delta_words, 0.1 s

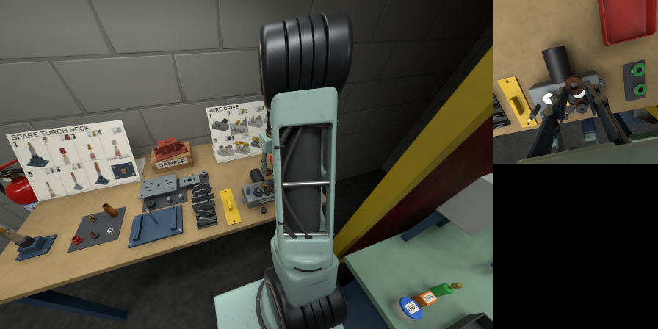R 100 508 521, -1 100 -1, 94 1 33, 36. Base. Camera 1478, 0 67 74, 100 0 0

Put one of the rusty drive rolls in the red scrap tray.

R right 24 down 7 away 44 tipaway 0 close 36 B500500500
